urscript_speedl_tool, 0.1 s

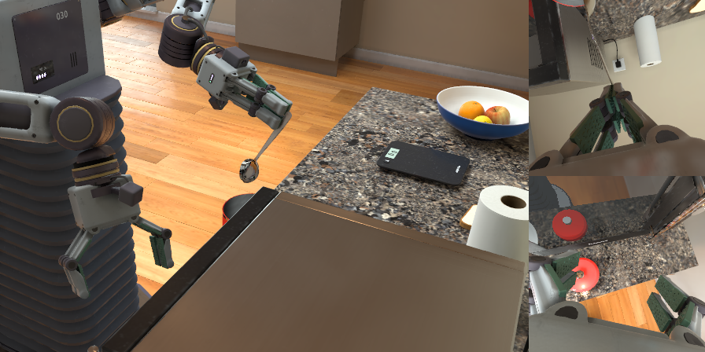R -179 560 653, 25 89 -38, -84 1 -55, 112. L 37 403 911, 76 33 -56, 56 11 82, 1. Camera 753, 2 50 86, 100 -4 0

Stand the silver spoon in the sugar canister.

speedl(in_tool([0.000, 0.000, 0.000, 0.00, 0.00, 0.00]), a=5) # right
rq_move(0) # right
speedl(in_tool([-0.015, -0.100, 0.011, 0.31, -0.23, 0.39]), a=5) # left
rq_move(255) # left
